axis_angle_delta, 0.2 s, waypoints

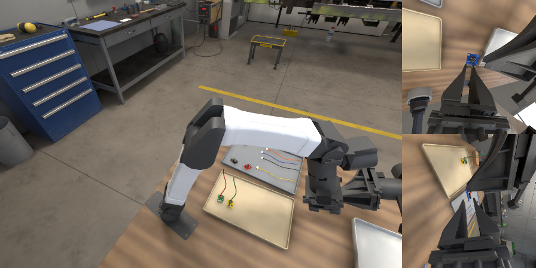R 346 -103 150, -25 88 -40, -1 41 91, 19. L 319 -69 146, -2 -42 -91, 25 -88 40, 12. Camera -95 50 649, 57 43 -70, 61 -80 0

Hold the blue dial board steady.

right position: -0.3 0.6 -0.4; rotation: -0.60 0.61 0.52 0.2
left position: -0.2 -0.2 0.0; rotation: -0.15 -0.14 -0.98 0.8; gripper: 0.9
